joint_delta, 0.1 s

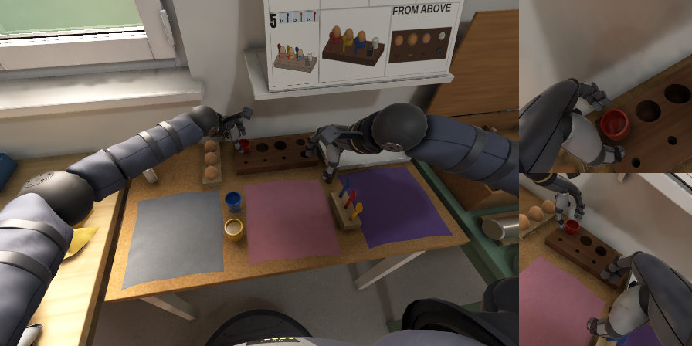R joints 52 68 -54 134 -127 72 -118, 455 -217 187, -1 16 -99, 100 7 0, 63, tips 15 9 124, 24 86 125, 6 87 125, -10 40 66, -21 39 60. L joints 68 13 -80 67 47 -48 60, 674 -47 79, -1 -31 -95, -99 14 -4, 64, tips 15 -7 124, 24 -86 125, 6 -86 125, -9 -40 66, -21 -39 60. Torso joints 665. Base. Head -10 52. Camera 124 -13 610, 61 -11 -79, -17 -98 0

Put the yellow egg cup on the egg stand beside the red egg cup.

R468484496517483453530503t500497500i500501500r500500500l500500501 L503539508571486465533501t500501500i500500500m500500500r500500500l500500500
